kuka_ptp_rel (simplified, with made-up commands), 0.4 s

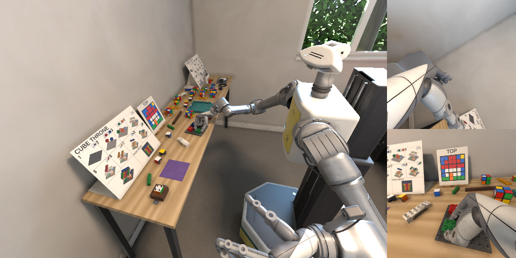R joints 27 45 -35 123 30 -62 85, 627 -141 26, 12 63 -77, 98 -19 0, 14, tips 15 29 134, 17 69 135, 7 48 68, -11 46 60. L joints -37 37 79 128 -93 48 -94, 299 579 328, 93 -36 5, -36 -92 12, 104, tips 9 10 133, 25 -112 135, 6 -113 135, -11 -113 131. Torso joints 547. Base. Camera 300 795 711, 30 -77 -56, -95 -32 -7

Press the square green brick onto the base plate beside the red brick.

R: PTP_REL {A1 0.14, A2 0.08, A3 0.12, A4 0.21, A5 0.18, A6 -0.27, A7 0.07}
R: GRIP(0.0)
